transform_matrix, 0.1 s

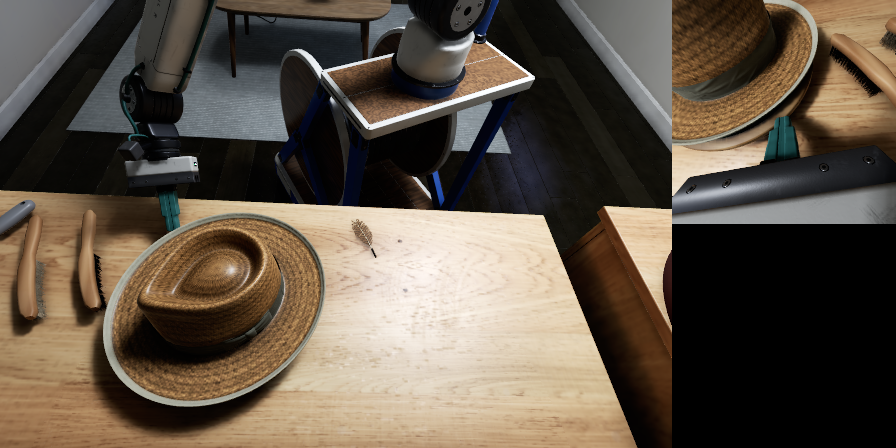R 377 -696 44, 70 -21 -69, -30 -95 0, 0. Camera 830 -622 599, -48 30 -82, 46 89 6
matrix: 0.653 -0.297 0.696 0.377 -0.206 -0.955 -0.213 -0.696 0.728 -0.004 -0.685 0.044; gripper: 0.000

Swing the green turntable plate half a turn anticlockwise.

matrix: 0.666 -0.229 0.710 0.386 -0.160 -0.973 -0.164 -0.721 0.728 -0.004 -0.685 0.043
